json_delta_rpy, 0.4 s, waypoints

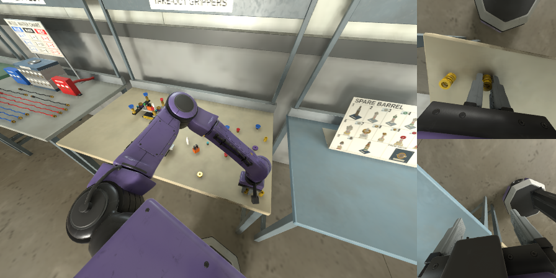R 351 -430 222, 0 0 -100, -97 25 0, 94. L 426 40 17, 0 0 -100, -28 96 0, 18. Base. Head 34 48. Camera 115 44 669, 55 37 -75, 56 -83 0

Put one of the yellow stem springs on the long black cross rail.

{"right": {"position": {"x": 0.0, "y": 0.1, "z": 0.1}}, "left": {"position": {"x": 0.6, "y": 33.4, "z": 36.6}, "grip": 0.00}, "base": {"forward": 0.1, "left": 0.0, "turn_left": 0.0}}
